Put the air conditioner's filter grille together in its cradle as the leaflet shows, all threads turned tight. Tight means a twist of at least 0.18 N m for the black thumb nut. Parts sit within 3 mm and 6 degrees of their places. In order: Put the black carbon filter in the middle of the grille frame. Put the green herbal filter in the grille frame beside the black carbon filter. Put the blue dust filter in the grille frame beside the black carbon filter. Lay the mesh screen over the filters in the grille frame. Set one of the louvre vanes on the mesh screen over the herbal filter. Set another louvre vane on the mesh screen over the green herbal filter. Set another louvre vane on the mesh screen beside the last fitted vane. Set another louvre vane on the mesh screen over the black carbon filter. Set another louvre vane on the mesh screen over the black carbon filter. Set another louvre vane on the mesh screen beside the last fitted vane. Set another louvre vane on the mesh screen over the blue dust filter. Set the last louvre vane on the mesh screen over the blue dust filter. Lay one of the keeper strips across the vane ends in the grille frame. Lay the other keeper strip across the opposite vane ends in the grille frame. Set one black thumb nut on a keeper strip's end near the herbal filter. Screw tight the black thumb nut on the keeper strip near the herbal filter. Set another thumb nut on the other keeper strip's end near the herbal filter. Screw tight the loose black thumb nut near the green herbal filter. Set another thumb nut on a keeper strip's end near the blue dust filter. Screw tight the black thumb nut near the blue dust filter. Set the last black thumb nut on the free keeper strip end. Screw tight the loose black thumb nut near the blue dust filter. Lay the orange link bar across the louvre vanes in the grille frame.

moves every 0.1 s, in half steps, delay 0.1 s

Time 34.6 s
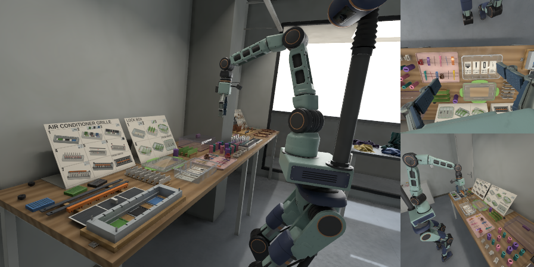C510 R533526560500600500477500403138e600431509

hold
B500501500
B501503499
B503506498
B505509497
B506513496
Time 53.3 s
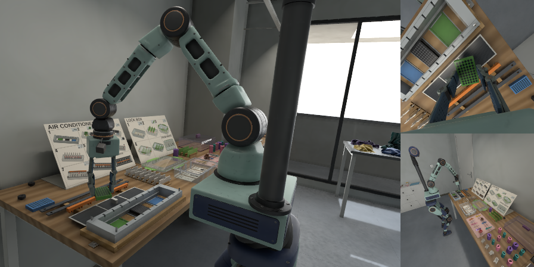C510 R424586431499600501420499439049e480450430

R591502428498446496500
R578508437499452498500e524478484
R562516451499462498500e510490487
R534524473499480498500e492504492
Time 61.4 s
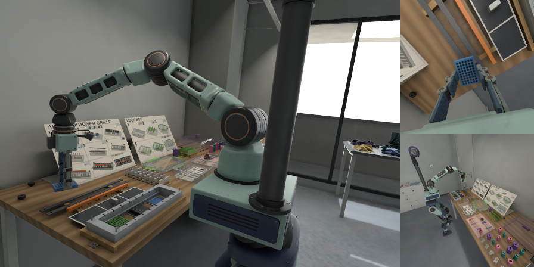C510 R388586441499600501565501424049e464479447

R629500529499554498500
R631502530498556496500
R630500531498556496500
R627500530499554498500e570444497
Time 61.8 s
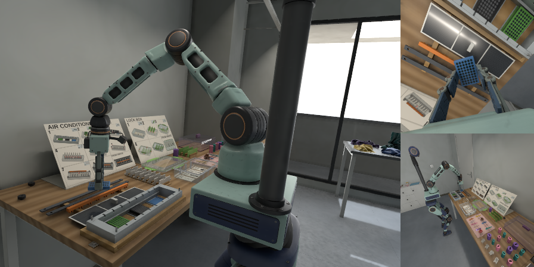C510 R416586447499600501529501404049e481460450

R629500529499554498500
R628502531499554498500
R627502530497554499500
R624500528499552498500
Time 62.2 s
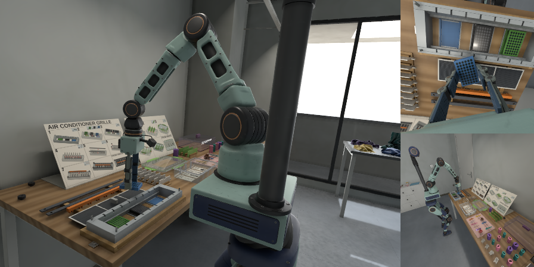C510 R445586453499600501488501401049e497447447

R610504526498546496500
R588512520498538496500
R556520514499526498500
R526526506
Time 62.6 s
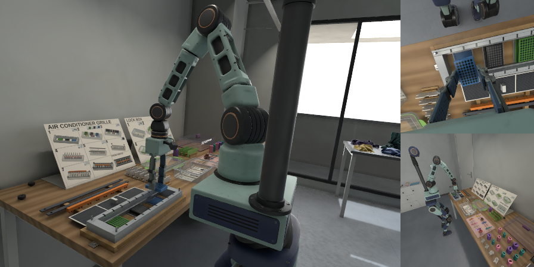C510 R467588458500600500457500410049e507441444

R507522501
R500510500502500499500
hold
hold
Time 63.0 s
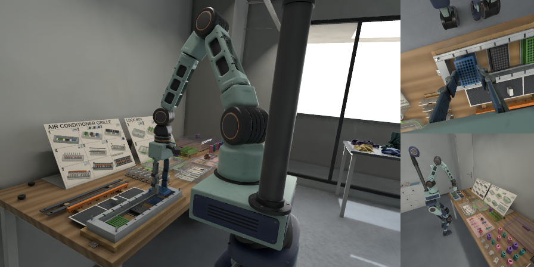C510 R468591458500600500455500411049e505443445

R499512498
R499528498
R499540498
R499542498
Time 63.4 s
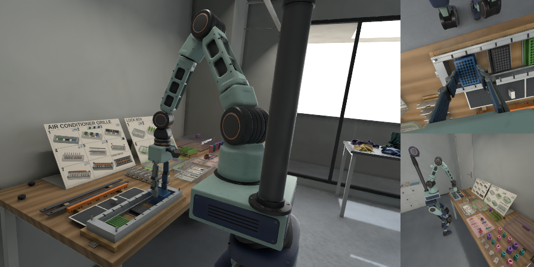C510 R468595458500600500455500411049e503444446

R497536499
R497524499
R500512500
hold
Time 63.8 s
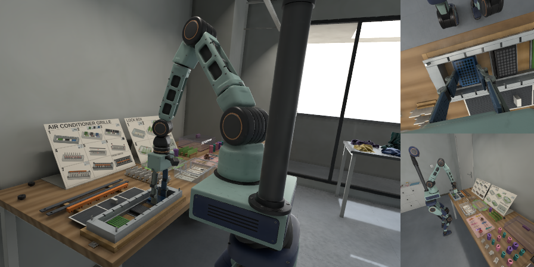C510 R468602458500600500455501411049e496449449

hold
R500500500
hold
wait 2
R500500500500500500510
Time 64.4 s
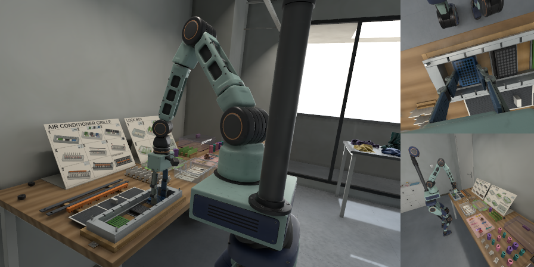C510 R468602458500600501455501411049e496449449

R500500500500500500508
hold
hold
R500496500
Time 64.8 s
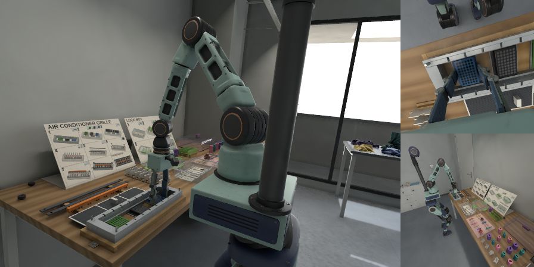C510 R468602458500600500455501411057e496449449

R500486500
R500468500
R500446500
R488436496500500500495
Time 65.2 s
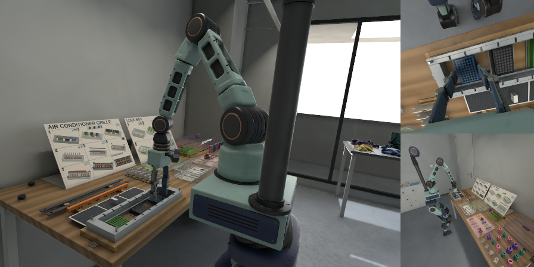C510 R468597458500600501455501411057e499447447

R462448487
R432470478500500500488
R407488469
R394498464498500501489
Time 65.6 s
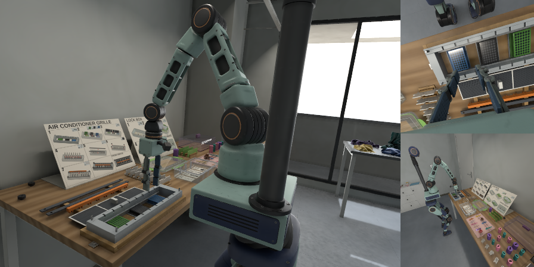C510 R458587455500600501455501411043e503442442

R387500462
R395502466498500501493
R412506471
R435514479
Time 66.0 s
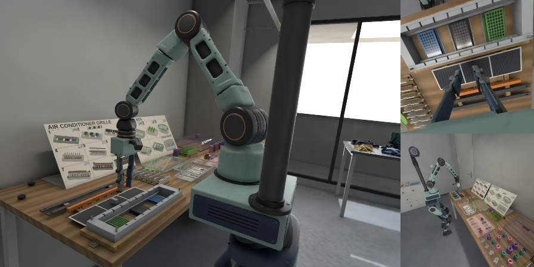C510 R434588447500600500455500411031e490448441

R468522490
R490522496501500502500
R498512501
hold
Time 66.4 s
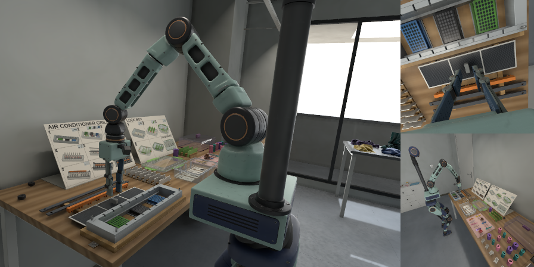C510 R428592445500600500455500411031e483453441

hold
hold
R500508500
R500518500
R500528500
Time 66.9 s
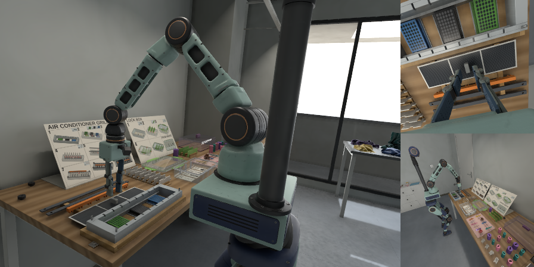C510 R428592445500600500455500411031e482453441

R500536500e484522513
R500530500e486520512
R500522500e489512505
R500512500e494506500
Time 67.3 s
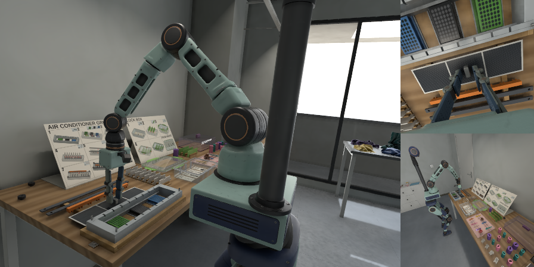C510 R428599445500600500455500411031e479458443

R500508500e497504499
R500502500e499500498
hold
hold
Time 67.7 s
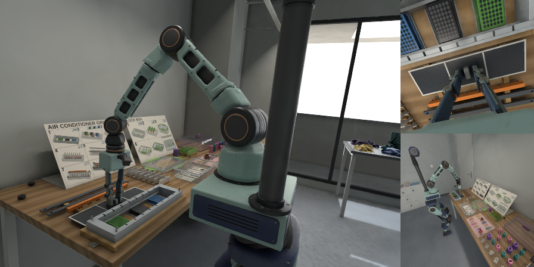C510 R428601445500600500455500411031e478459443

R500500500500500500469
hold
hold
hold
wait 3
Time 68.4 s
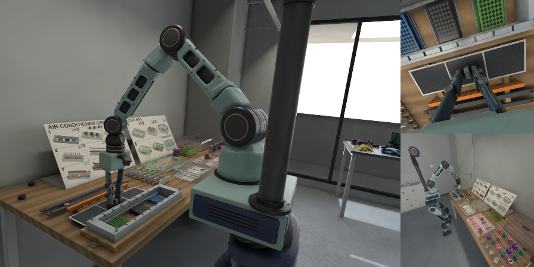C510 R428601445500600500455500411022e478459443

hold
hold
hold
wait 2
R500490500
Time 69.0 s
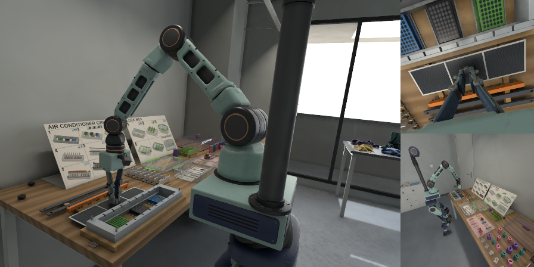C510 R428601445500600500455500411011e478459443

R502476499
R507452497
R517436495
R544442486
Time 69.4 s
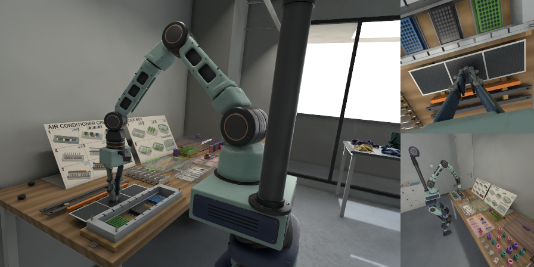C510 R428595445500600500455500411011e481455442

R575460477
R594482470
R597496468
R582510474
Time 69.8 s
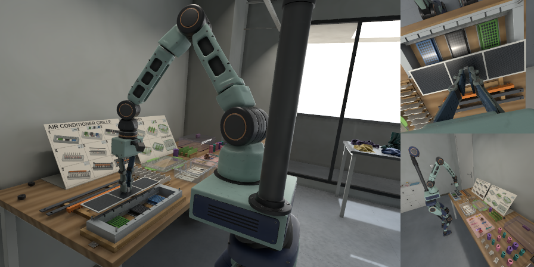C510 R443586440499600501455500411011e493444436

R563518480
R534522488
R514522496
R504516498
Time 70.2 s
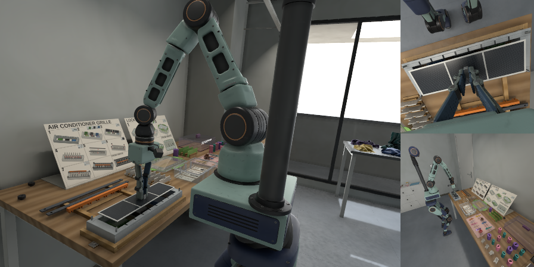C510 R456589436499600500455500411011e496441433

hold
hold
hold
R501508502
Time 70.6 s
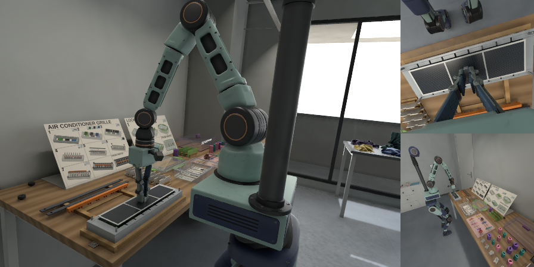C510 R457591435500600500455500411011e494442433

R501518502
R500526500
R500530500
R498524501
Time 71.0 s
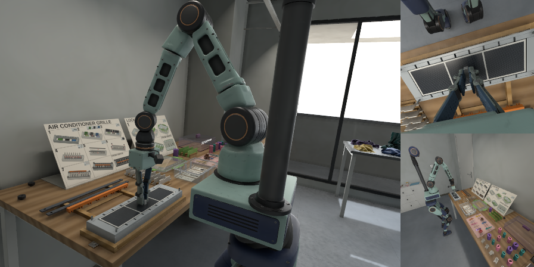C510 R457595436500600500455500411011e491444434

R498516501
R501508502
hold
hold
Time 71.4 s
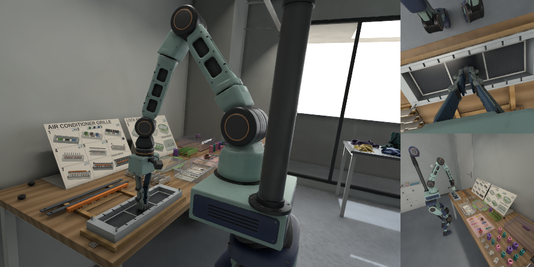C510 R457599436500600500455500411011e488446435

hold
R499500498500500500515
hold
R500500500
hold
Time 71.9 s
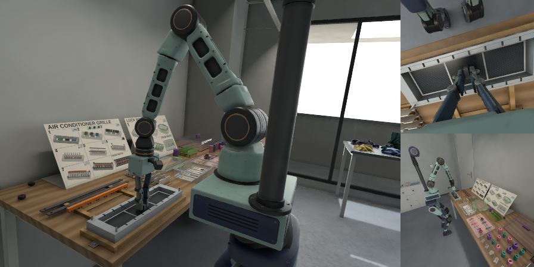C510 R457599436500600500455500411021e487446434

R500498500
R500488500
R501472502
R502452514500508500500
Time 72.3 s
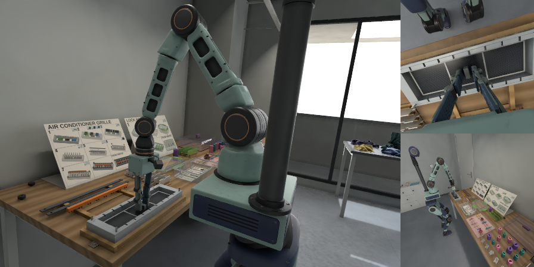C510 R457598436500600500455500411026e488446434

R503442529500518500500
R508458555500534500500e551482518
R511484578498550501497e528500532
R510500593498558501500e515508535
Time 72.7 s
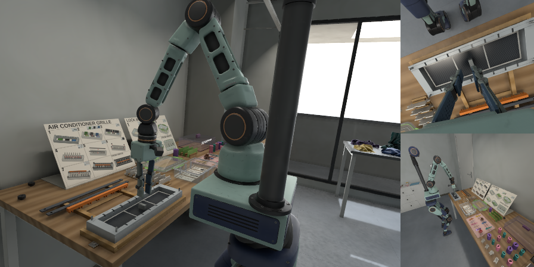C510 R458587442500600501443500418026e499440435

R512502592500558500496e509512531
R513500590500558500500
R512500592500558500500
R512500592500558500500
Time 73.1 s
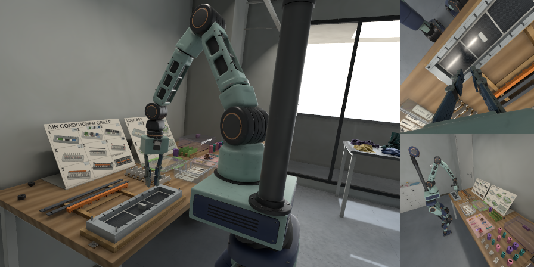C510 R461587462499600500413499450022e502442442

R512500590502558499497
R512500590502558499500
R512500590500556500500
R512500590500558500500
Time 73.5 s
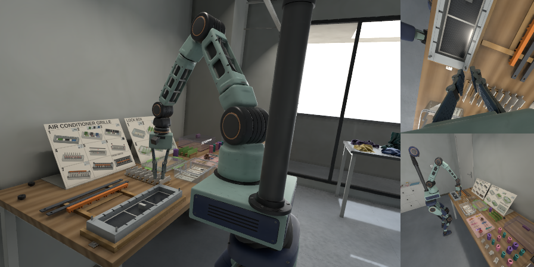C510 R463587482500600500400500493019e502446449

R511500589502556499500
R508506572502550499500
R507512553503542501497
R503518529503530501497
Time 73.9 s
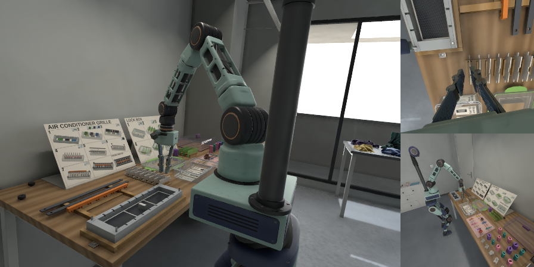C510 R466588500500600499406500534019e501451455

R500516511500518500500
R499510503
hold
hold
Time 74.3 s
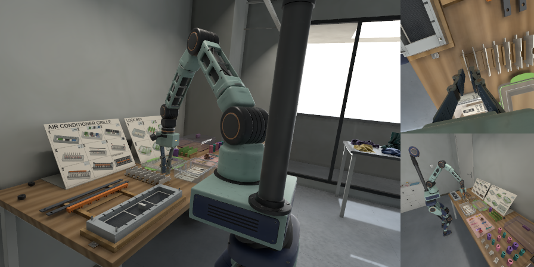C510 R466591504500600499412500548016e499454458

hold
hold
hold
R499508498
R499518498
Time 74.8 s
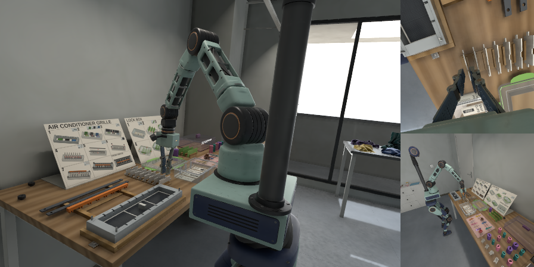C510 R467591504500600500412500548016e499454458

R499530498e497516514
R497534499e494518518
R498530501
R498522501
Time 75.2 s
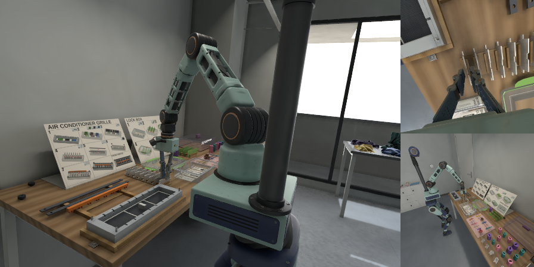C510 R466597504500600500412500548016e498457460

R500514500
R500506500503500501500
R500502500
hold
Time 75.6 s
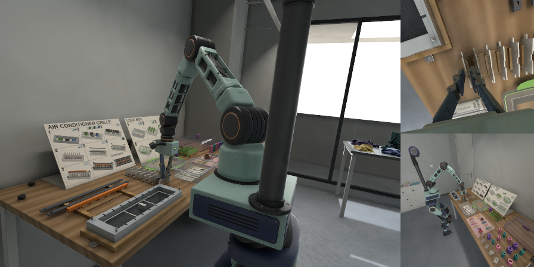C510 R466600504500600501412499548016e497459462

hold
R500500500500500500484
hold
hold
hold
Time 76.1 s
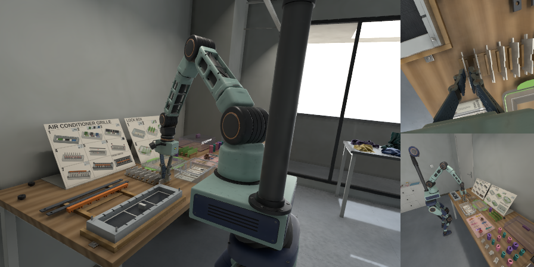C510 R466600504500600501412499548006e497459462

hold
hold
hold
hold
R500488500
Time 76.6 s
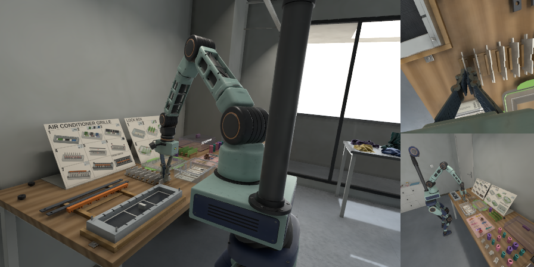C510 R466600504500600501412499548002e497459462

R499470498
R500444496
R498428490499494498500
R491436463497482499500
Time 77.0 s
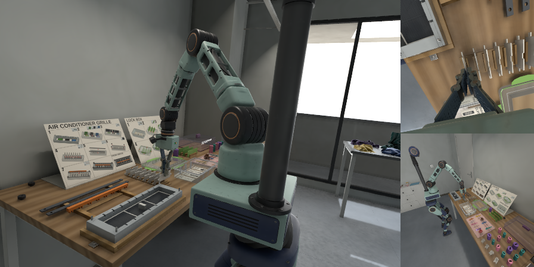C510 R466591503499600501412499548002e499455458

R484456431497468499500
R480478404500454500500
R472494386500446500500
R472502380499444498500
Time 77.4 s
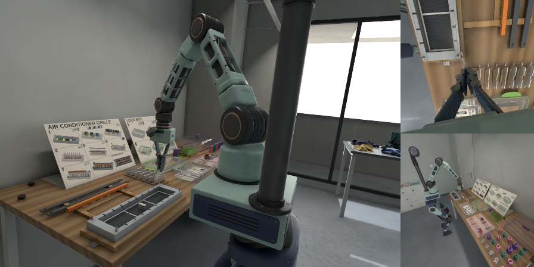C510 R462583487499600501402499522002e502446448

R471502378499442498500e497482460
R472500380500442500500
R474498379498442501500
R471500378497442499500
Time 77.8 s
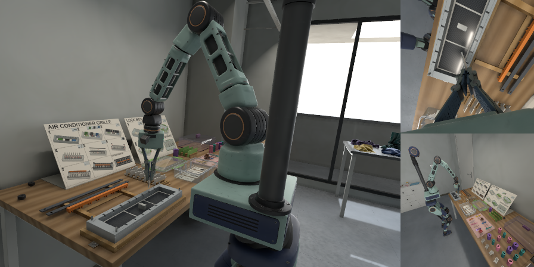C510 R455583460500600501403500478002e500441438

R472500380497444499500
R472500380498444501500
R474500379500444500500
R474500379500444500500
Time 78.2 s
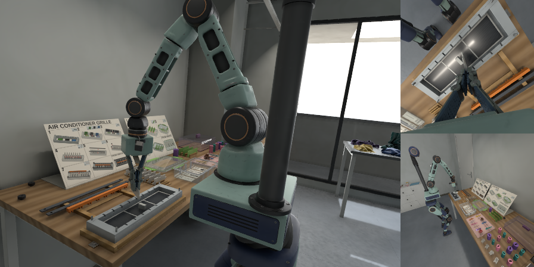C510 R449583434499600501421500439002e497439429

R473502383497446499500
R477510403497454499500e470512484
R483520427498464501500
R491526458498480501500
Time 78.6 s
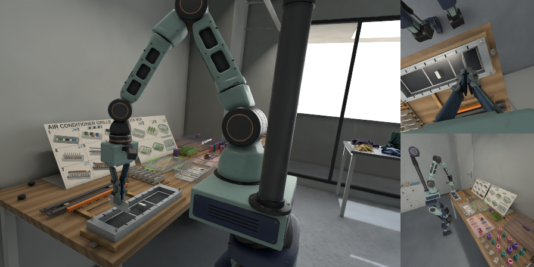C510 R443585411500600501449501414002e490440422

R495526483
R498518496
hold
hold
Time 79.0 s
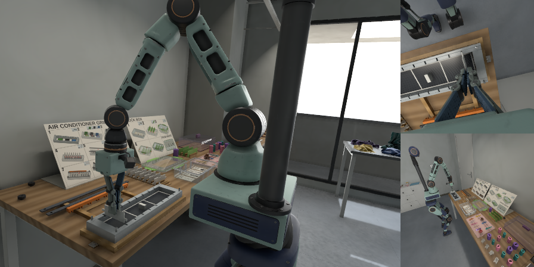C510 R442589407500600500454500411002e485443420

hold
hold
R501504502500498500500
R501510502
R501512502
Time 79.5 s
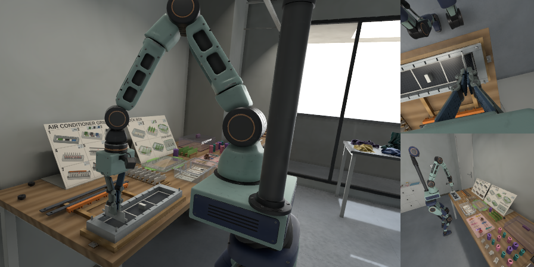C510 R443590408500600500455500411002e485443420

R500512500
R500510500
R500512500
R500512500
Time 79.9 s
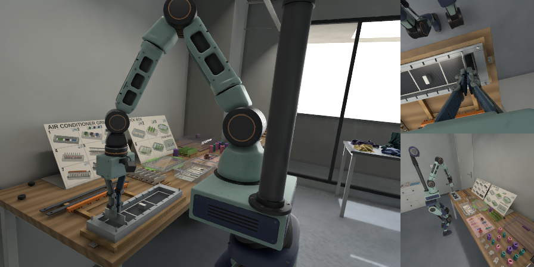C510 R443592408500600500455500411002e483445420

R500510500
R500506500
hold
hold
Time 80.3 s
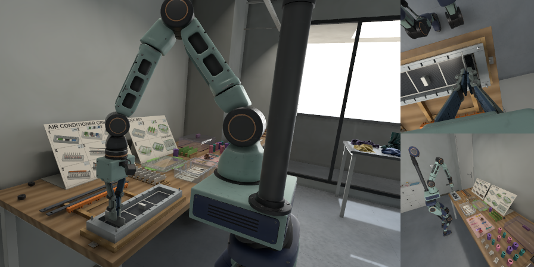C510 R443594408500600500455500411002e481446420

R500500500500500500510
R500500500500500500508
hold
hold
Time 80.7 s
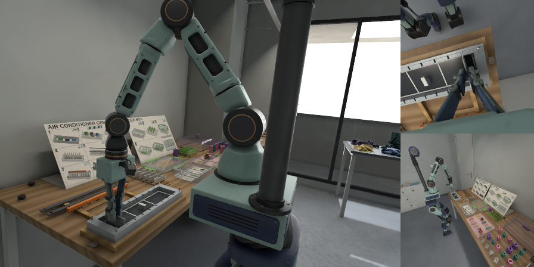C510 R443594408500600500455500411014e481446420

hold
R500492500
R500480500
R502470510500504500500
R504466526500512500500
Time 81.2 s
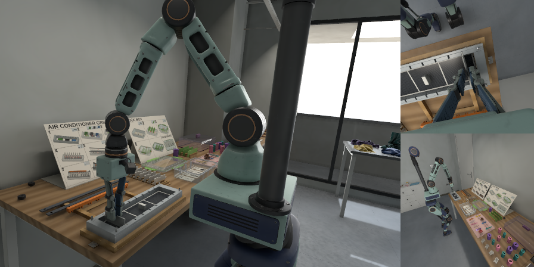C510 R443592408500600500455500411014e483445420

R507476549500522500500
R511492573500532500500
R515500600500544500500
R518500616500552500500
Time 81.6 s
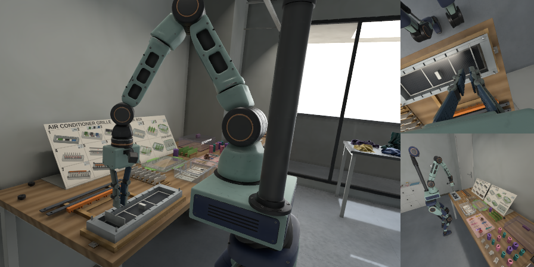C510 R444587418499600500442500419014e489441424

R518500622500554500500
R519500624500554500500e520508552
R519500624500554500500e519510551
R519500624500554500500e515514546
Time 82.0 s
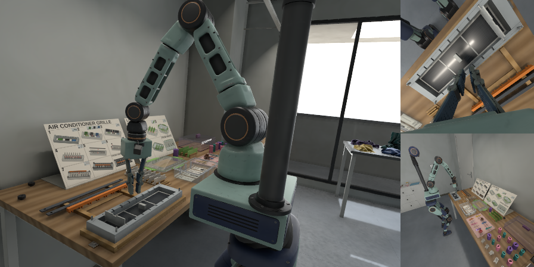C510 R449587444500600500414500448014e494442434

R518500622502554499500e511516543
R518500622502554499503
R519500624502554499500
R519500624502554499500
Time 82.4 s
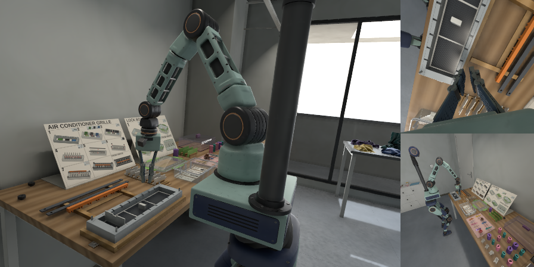C510 R453587470500600500401500487014e497446445

R518500616500552500500
R516500612501550502500
R515504598503544501500
R512508575502536499500
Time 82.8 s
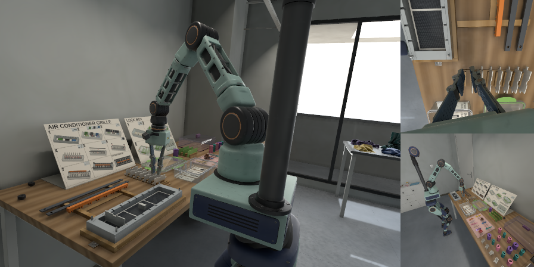C510 R457587496500600499404500527017e498452454

R505514543502526499500
R502520521503518501500
R502516504503510501500
R500506500
